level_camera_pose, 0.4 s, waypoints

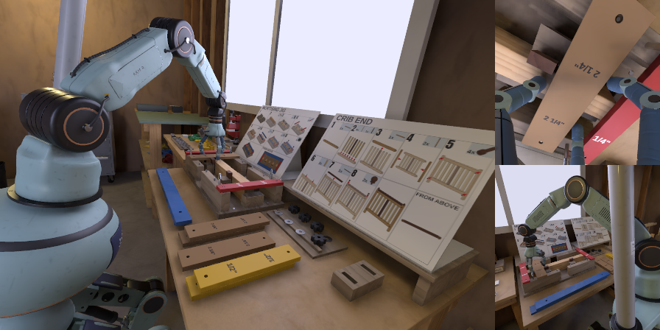R -139 261 1033, 0 100 0, -45 0 89, 88, tips 0 -53 147, 44 26 147, -44 26 146. Base. Camera 340, 2 28 96, 100 -8 0
R465565508500600500455500589088t500500500i500500500m500500500 B500500500

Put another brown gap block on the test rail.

R466558504500600500455500589091t500499500i502501500m499500500
